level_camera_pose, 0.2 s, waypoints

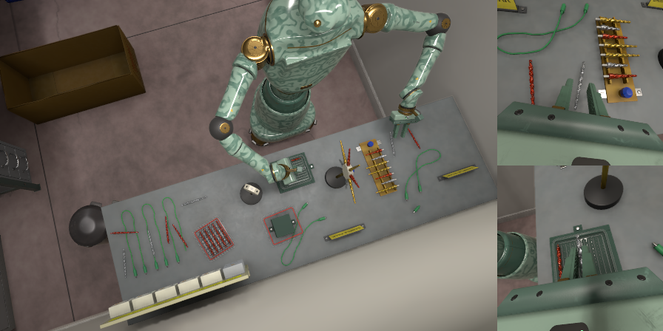R 240 1397 254, 63 75 21, 31 0 -95, 8. L 728 1391 422, 5 74 -67, -100 0 -8, 28. Base. Camera 1463, 1 98 19, 100 -1 0
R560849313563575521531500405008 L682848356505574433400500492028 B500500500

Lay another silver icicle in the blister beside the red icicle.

R561854313563575520531500405006 L682855351505574433400500492028
